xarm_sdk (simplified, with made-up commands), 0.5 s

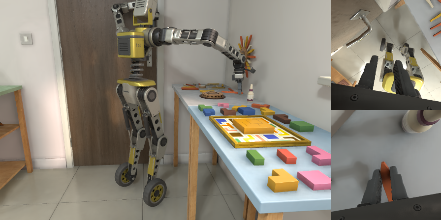R 349 -597 875, 3 -9 -100, -93 -36 0, 16. L 320 210 1300, 0 0 -100, 0 -100 0, 28. Base. Camera -1053 -1295 1145, 69 68 -26, 70 -71 0
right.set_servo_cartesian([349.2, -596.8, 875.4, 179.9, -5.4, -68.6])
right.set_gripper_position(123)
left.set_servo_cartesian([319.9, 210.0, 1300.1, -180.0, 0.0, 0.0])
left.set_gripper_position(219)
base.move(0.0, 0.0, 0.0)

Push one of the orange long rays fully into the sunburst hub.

right.set_servo_cartesian([344.6, -617.1, 851.7, 179.7, -6.1, -70.7])
right.set_gripper_position(1)
left.set_servo_cartesian([320.1, 209.9, 1300.0, -180.0, 0.0, 0.0])
